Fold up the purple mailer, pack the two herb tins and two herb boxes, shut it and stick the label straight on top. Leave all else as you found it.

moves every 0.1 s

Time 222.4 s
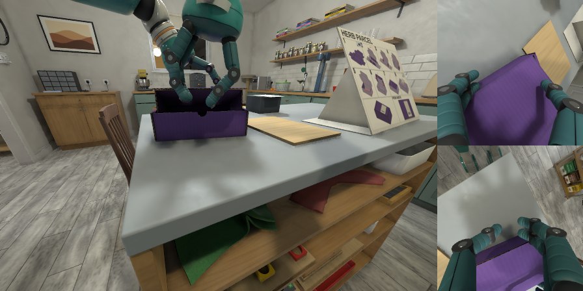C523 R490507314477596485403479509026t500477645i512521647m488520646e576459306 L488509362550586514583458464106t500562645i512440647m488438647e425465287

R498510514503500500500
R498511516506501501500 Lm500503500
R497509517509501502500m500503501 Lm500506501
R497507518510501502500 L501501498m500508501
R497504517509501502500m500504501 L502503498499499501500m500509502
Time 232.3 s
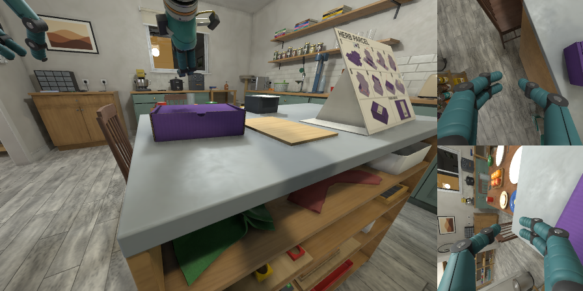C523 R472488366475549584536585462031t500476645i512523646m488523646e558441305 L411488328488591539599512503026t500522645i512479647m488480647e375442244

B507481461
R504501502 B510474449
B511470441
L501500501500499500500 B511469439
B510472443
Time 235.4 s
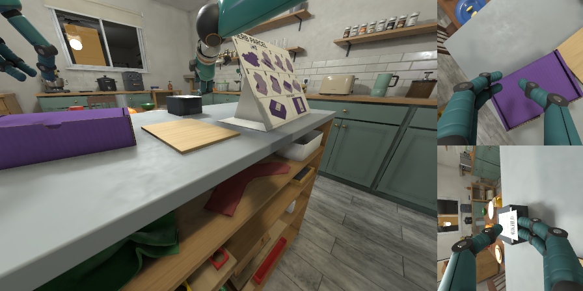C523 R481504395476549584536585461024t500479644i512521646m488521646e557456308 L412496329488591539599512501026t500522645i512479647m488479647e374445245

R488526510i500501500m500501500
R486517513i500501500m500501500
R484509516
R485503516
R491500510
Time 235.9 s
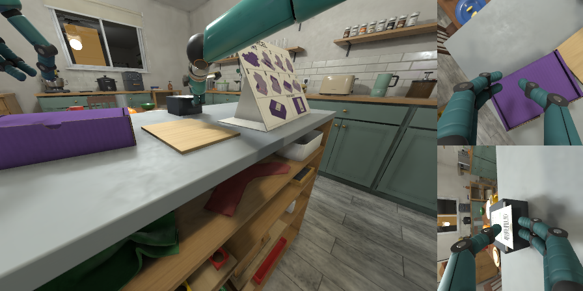C523 R474513403476549584536585461028t500477645i512522646m488522646e543466307 L412496329488591539599512502026t500522645i512479647m488479647e374445245

hold
hold
hold
Rt500503500i500496500m500496500
Rt500504500i500495500m500495500
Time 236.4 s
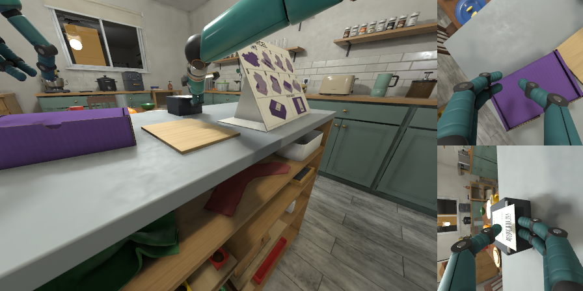C523 R473512404476549584536585461026t500478645i512521646m488521646e542466307 L412496329488591539599512501026t500522645i512479647m488479647e374445245

hold
Rt500504500i500495500m500495500
Rt500504500i500495500m500495500
Ri500495500m500495500
Rt500504500i500495500m500495500
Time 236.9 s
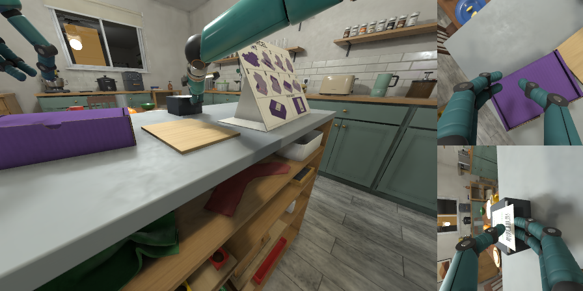C523 R473512404476549584536585461013t500484645i512513647m488513647e542466307 L412496329488591539599512501026t500522645i512479647m488479647e374445245

Rt500504500i500495500m500495500
Ri500495500m500495500
Rt500504500i500495500m500495500
Rt500504501i500495500m500495500
Ri500495500m500495500
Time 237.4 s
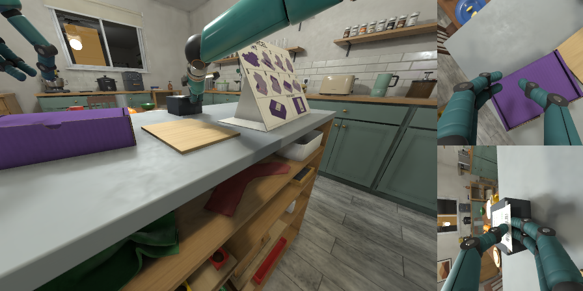C523 R473512404476549584536585461001t500489646i512507647m488507647e542466307 L412496329488591539599512501026t500522645i512479647m488479647e374445245

hold
Rt500503498i500497498m500498499
Rt500507496i500494497m500496498
Rt500510494i500492495m500494496
Ri500493496
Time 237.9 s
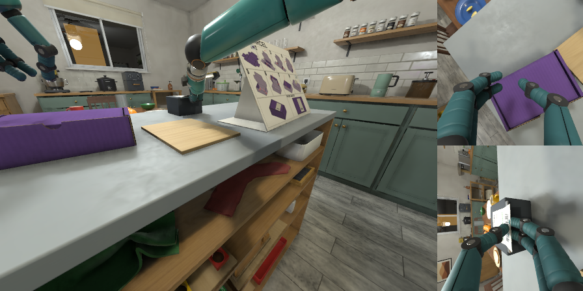C523 R473512404476549584536585461000t500490645i512506646m488503646e542466307 L412496329488591539599512501026t500522645i512479647m488479647e374445245

Rt500510496i500491497
Ri500492497m500495498
hold
hold
hold
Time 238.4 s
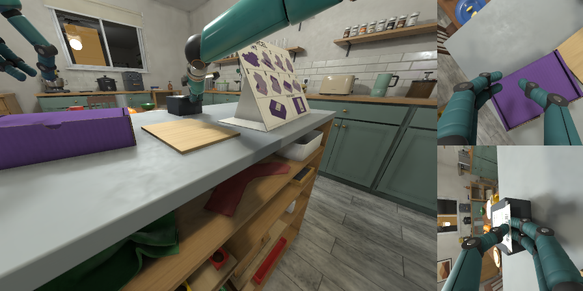C523 R473512404476549584536585461000t500491645i512506646m488503645e542466307 L412496329488591539599512501026t500522645i512479647m488479647e374445245

R503489497
R506477493
R509468490e517473501
R510465487e519470499
R507466480
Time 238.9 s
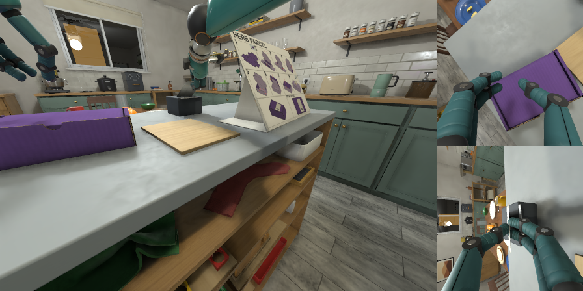C523 R477498398476548584536585461000t500491645i512505646m488504646e550456307 L412496328488591539599512501026t500522645i512479647m488479647e374445245

R501470472500501500500
R490482463501502501500
R479494455501503501500
R473501453501503501500
R471501453501503501500
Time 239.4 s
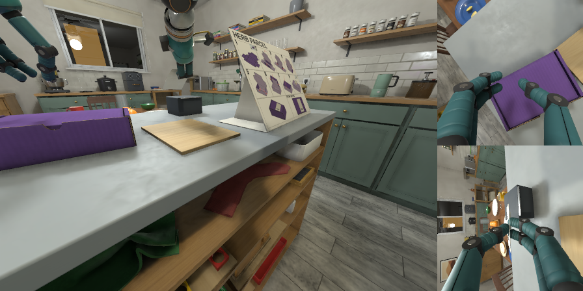C523 R468492376479547586533586461000t500491645i512505646m488504646e552447306 L412497328488591539599512501026t500522645i512479647m488479647e374445245

R472502453501504501500
R472503453501504501500e470495494
R472502452502503501500e467494492
R472502452501503501500
R473502454501503501500
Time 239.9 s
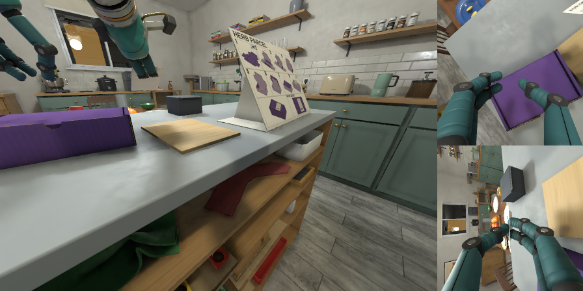C523 R453493350484544588528588462000t500491645i512505646m488504646e536445302 L412496329488591539599512501026t500522645i512479647m488479647e374445245

R473503453501503501500
R472502452501503501500
R472502452501504501500
R473502453501504501500
R474503455502503501500
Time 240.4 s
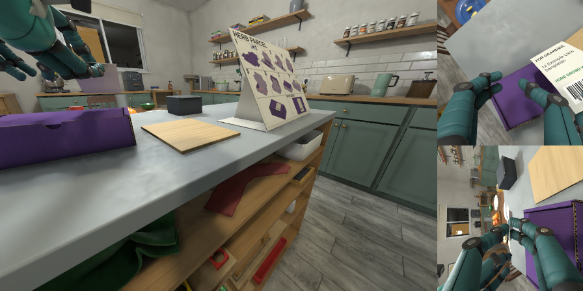C523 R438494323488541590524589462000t500491645i512505646m488504646e515447293 L412496329488591539599512501026t500522645i512479647m488479647e374445245

R479511463501502500500
R484519473499502499500
R491526487495501497500
R497529497492500496500
R500519501494500497500
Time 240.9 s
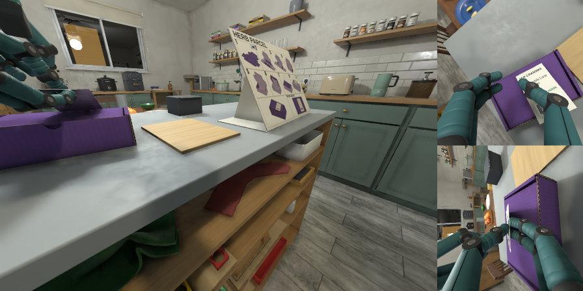C523 R432506314493548587527585455000t500491645i512505646m488504646e504454287 L412496329488591539599512501026t500522645i512479647m488479647e374445245

R500506500
hold
hold
R500500501499500499500
R500502501498500498500
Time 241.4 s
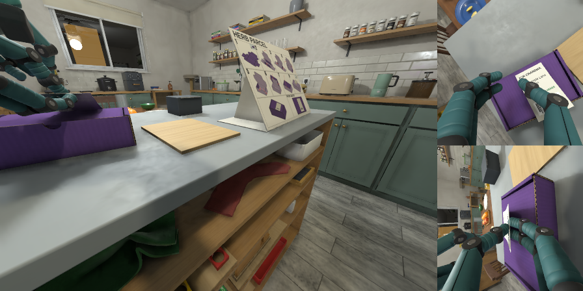C523 R432507314493550587528584454000t500491645i512505646m488504646e504455287 L412496329488591539599512501026t500522645i512479647m488479647e374445245

R500505501496500497500
R500508500493499496500
R499508501491500495500
R499506502491500495500
R499504501495500497500
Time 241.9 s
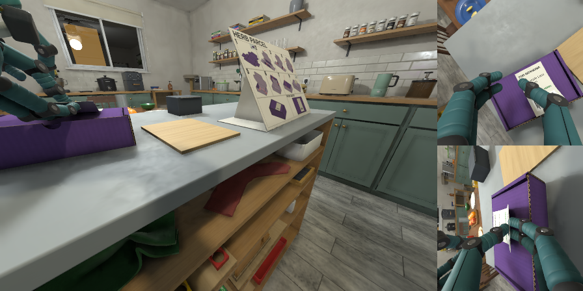C523 R432511314497561579535575443000t500491645i512505646m488504646e504457287 L412496329488591539599512501026t500522645i512479647m488479647e374445245

hold
hold
hold
L506502502496490497500
L512505503492479493500
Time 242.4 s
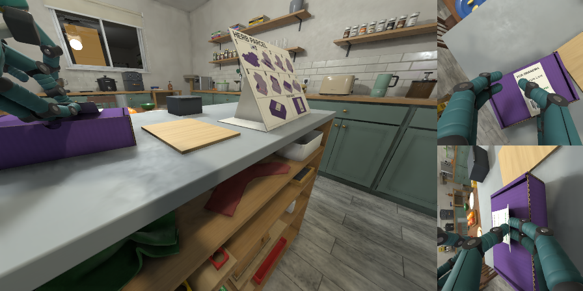C523 R432511314498561579535575443000t500491645i512505646m488504646e504457287 L414497329488593534599509512026t500522645i512479647m488479647e375445247

L515506504490476492500
L515505504490476492500
L514505503490476492500
L513506503490476492500e516499519
Re500496499 L513508504491477493500
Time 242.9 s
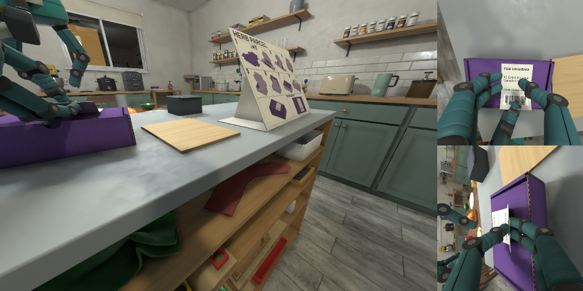C523 R432511314498561579535575443000t500491645i512505646m488504646e504457287 L421500330493599510584501554026t500522645i512479647m488479647e384446260

L512511503492479494500
L508518502494486496500
L503524501497494498500
L501521500499498499500
L500514500
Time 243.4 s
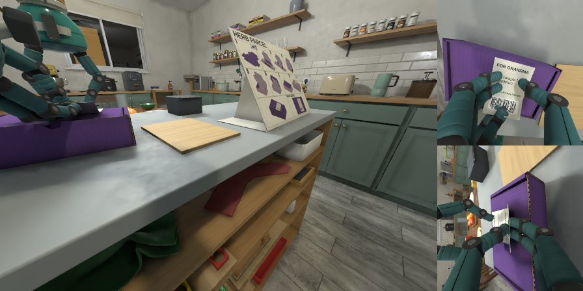C523 R432511314498561579535575443000t500491645i512505646m488504646e503456287 L424510331497600501573501569026t500522645i512479647m488479647e388450265

L500510500
L500508500
L500506500
L500507500
L500507500
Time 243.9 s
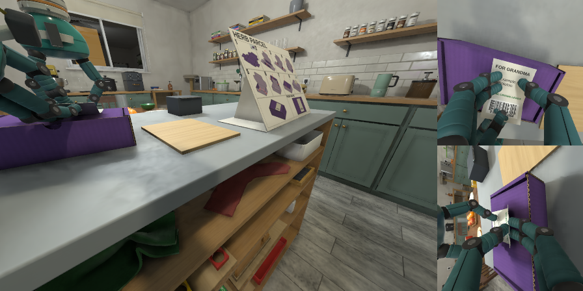C523 R432511314498561579535575443000t500491645i512505646m488504646e503456287 L424512331497600502573501568026t500522645i512479647m488479646e388451265

Rm500492497
hold
hold
R500498500t500505498i500497498m500496498
R499497501t500501500i500500501m500500499 Lm500500501
R499496502t500499500i500502500m500502500
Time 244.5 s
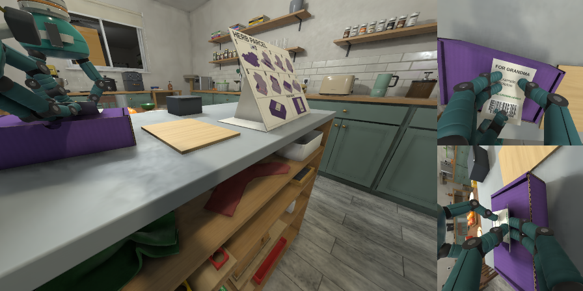C523 R432511314498561579535575443000t500491645i512505647m488506646e503456287 L424512331497600502573501568026t500522645i512479647m488479646e388451266

Rt500497500i500503500m500502500
Rt500496500i500504500m500503500
Rt500495500i500508500m500506500 Lt500501501
R501499498t500497500i500508499m500507499
R503499496t500498500i500508499m500507499
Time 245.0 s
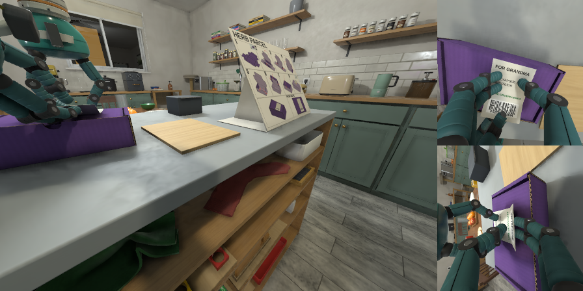C523 R432510314497561579535575443011t500486645i512514647m488513646e503456287 L425512331497600502573501568026t500522645i512479647m488479646e388451266

R505498492
R507498488m500503500
R508499485i500500499
R510498485i500499499 Lt500503501
R517493492499500499500i500498499m500500501 Lt500504502
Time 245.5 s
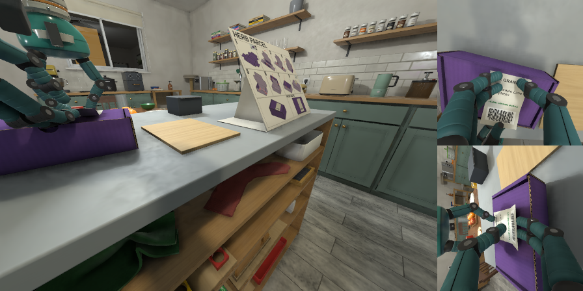C523 R436509309497561579535575444015t500485645i512518647m488517646e505455288 L425512331498600502573500568023t500520645i512479646m488480647e387451265

R525488502i500497498m500498500 Lt500505502m500499501
R531485513496500498500i500497499
R533485522494500496500i500498500m500498500 Lt500505502m500498501
R535484526492501495500 Lt500506502
R535484527492501495500
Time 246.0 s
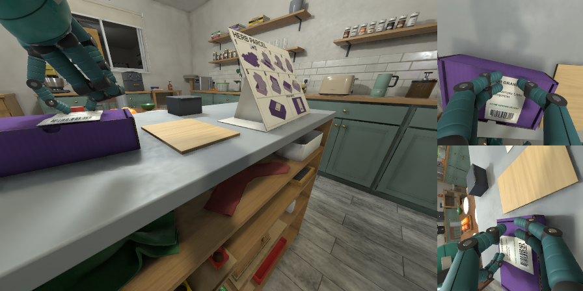C523 R454501318501568573539567437012t500485645i512515646m488515646e522448298 L425512331498600502573500568023t500520645i512479647m488480647e387451265

R536484528492500495500
R533485526492500495500 Lt500507502m500497501
R520491515
R505497505
R499500501500500499500 Lt500508502m500497500
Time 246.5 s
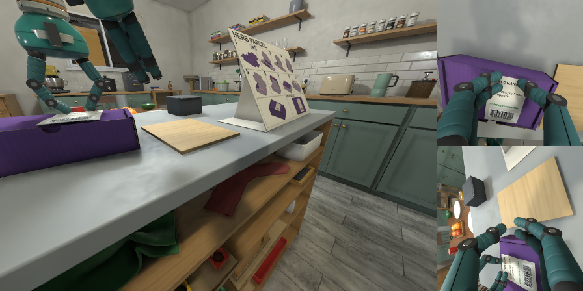C523 R466496326504574567542559431012t500485645i512514646m488514647e536444303 L425512331498600502573500568024t500520645i512479647m488480647e387451265

Lt500508502m500496500
Lt500508502
Lt500508502
hold
R499501502 Lt500509502
Lm500500501
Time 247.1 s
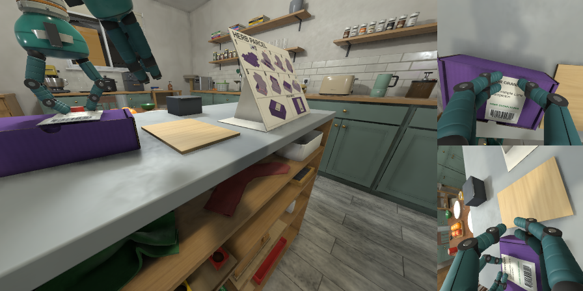C523 R466496326505574567543559431012t500485645i512514646m488514647e536444302 L425512331498600502573500568026t500521645i512479646m488477646e387451265

hold
Lt500509503
hold
Lm500500501
R504500504t500491500i500509500m500508500 L499505501
R511499507 L499501501
R516498509 L504494496m500500499
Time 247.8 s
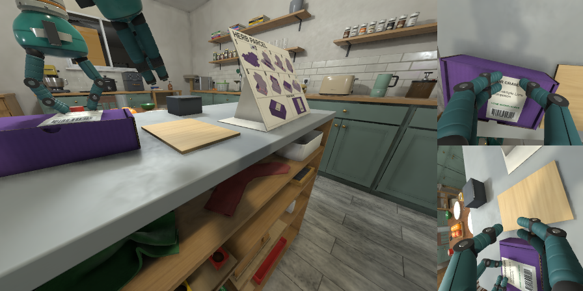C523 R469495328505574567543559431026t500478645i512521646m488520647e538444303 L425511330497600502573501568031t500526647i512479647m488478648e387451265

R518497510m500504500 L511487486500499500500m500501499
R514497507 L517486476t500497499
R506499502 L520492470500498500500t500493498
L519502470500497500500
L517512475
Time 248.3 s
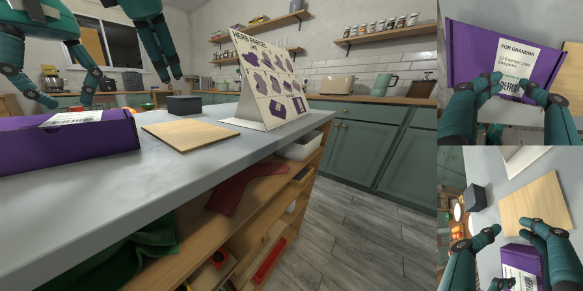C523 R473494330505574567543559431030t500476645i512523646m488523647e544443304 L434508316497600503570500571028t500524646i512479647m488479647e384448261

R500501500 L512516484499499500500
L505514493t500499500
L501509498
L500505500
L499505500
hold
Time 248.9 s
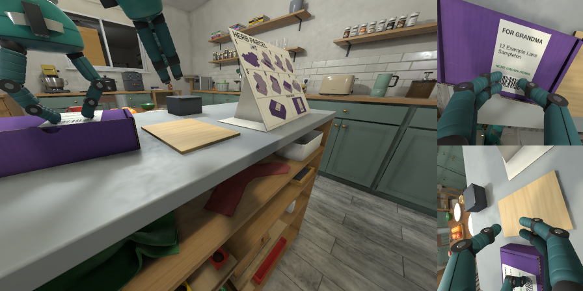C523 R473495330505574567543559431030t500476645i512523646m488523647e544443304 L436513313497600502570500571026t500522645i512479647m488479647e383450260

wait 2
L499505499
L498505501
L494505507
L489505514
L486505519
L484505521e505501506
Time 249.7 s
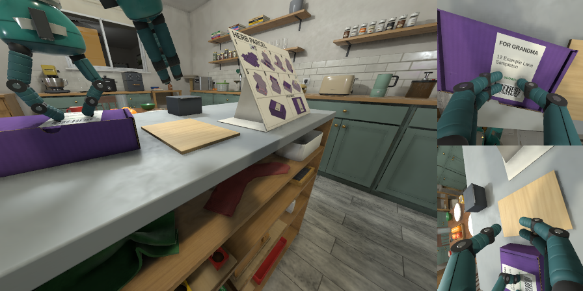C523 R473495330505574567543559431030t500476645i512523646m488523647e544444304 L433513318498600502570500571024t500520645i512479646m488479646e384450262

Re500497499 L483506522t500503501
L484506521t500504501
L485506519
L487506516t500505502
L491506510t500505502i500499501
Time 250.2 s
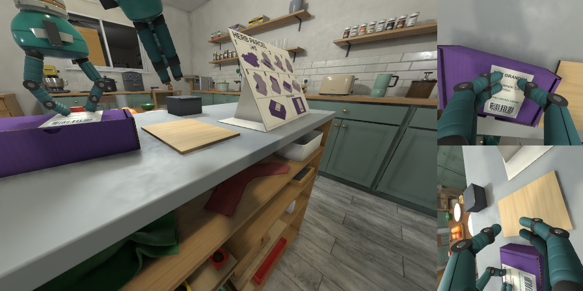C523 R473495330505574567543559431030t500476645i512523646m488523647e544443304 L426512329498600502570500571024t500520645i512480646m488479646e386451265

Lt500505502i500498501
L497502501
L497495501t500506502m500499501
L496482499501503502500i500499500
L495471496503508503500t500500499i500501500
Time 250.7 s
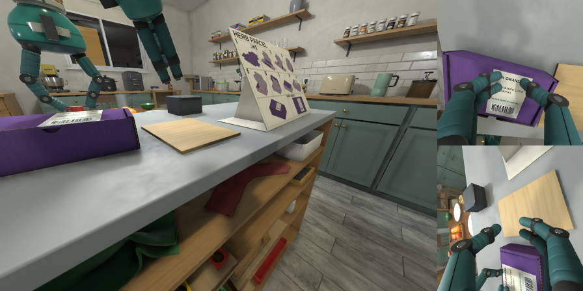C523 R473495330505574567543559431030t500476645i512523646m488523647e544443304 L425509329496600503571501570030t500526647i512478647m488478647e387449264

L494474493504511504500t500497499m500500499
L492483491505513505500m500501499
L490488491506515505500
L490489491506515505500
L491489491505515505500t500499500
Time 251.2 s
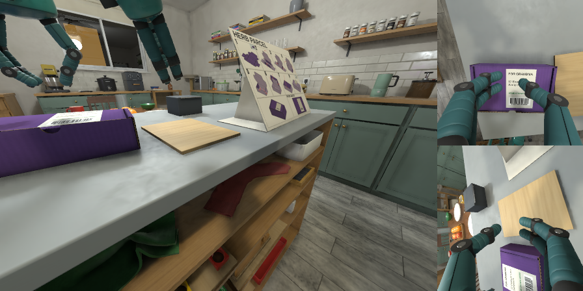C523 R473495330505574567543559431030t500476645i512523646m488523647e544443304 L420499325490598515587502550027t500523646i512479647m488479646e381445256

L491488491505515505500
L490488491506514505500
L490489491506514505500
L491489491505515505500
L491489491505515505500
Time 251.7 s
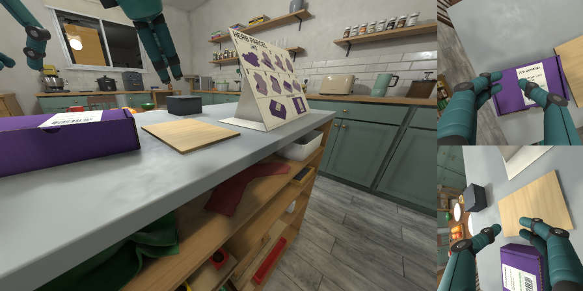C523 R473495330505574567543559431030t500476645i512523646m488523647e544443304 L415493320487595528596506526026t500522646i512479647m488479646e375443245

L490489491506514505500
L490489491506513505500
L494494494503508503500
hold
hold
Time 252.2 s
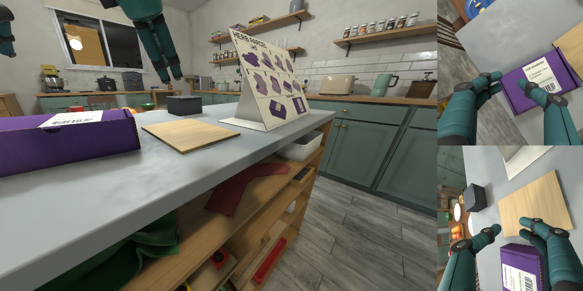C523 R473495330505574567543559431030t500476645i512523646m488523647e544443304 L411488317486591539599512506026t500522646i512479647m488479646e371442237

hold
hold
hold
hold
hold
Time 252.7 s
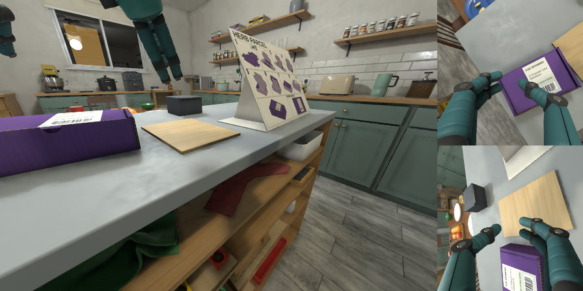C523 R473495330505574567543559431030t500476645i512523646m488523647e544443304 L411488317486591538599512507026t500522646i512479647m488479646e371442237

hold
hold
hold
hold
hold
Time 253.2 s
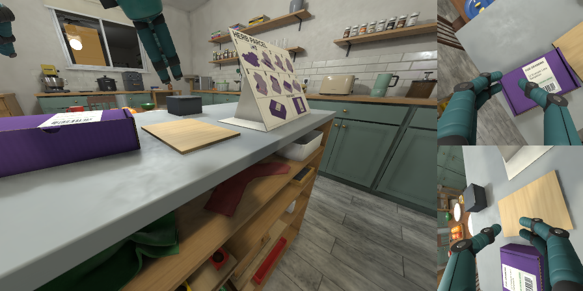C523 R473495330505574567543559431030t500476645i512523646m488523647e544443304 L411488317486591538599512507026t500522646i512479647m488479646e371442237

done
